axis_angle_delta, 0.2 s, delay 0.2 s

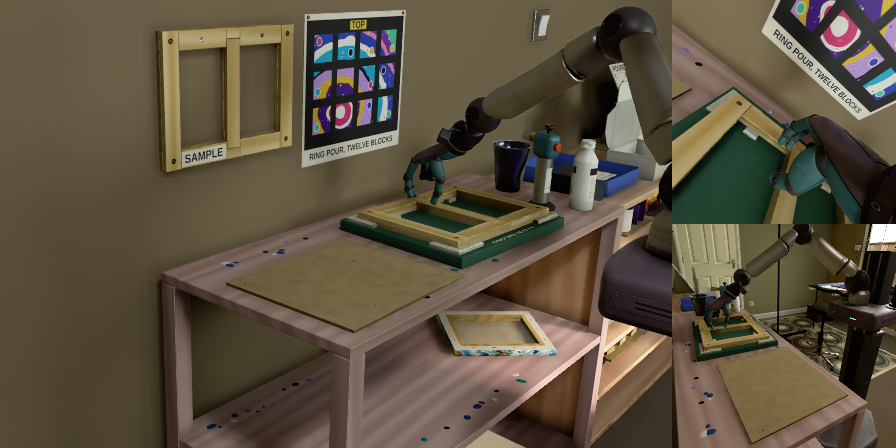R 691 -210 77, 7 0 -100, 100 -3 7, 42, tips 15 18 125, 23 76 125, 6 76 125, -10 40 66, -21 39 60. Base. Camera -258 1335 584, 58 -75 -31, -78 -62 3

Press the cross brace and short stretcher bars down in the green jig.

position: 6.3 9.5 -0.2; rotation: 0.01 -0.01 1.00 10.4; gripper: 4.2; thumb: 0.0 0.0 0.0; index: 0.0 0.0 0.0; middle: 0.0 0.0 0.0; ring: 0.0 -0.1 0.0; little: 0.1 0.0 0.0
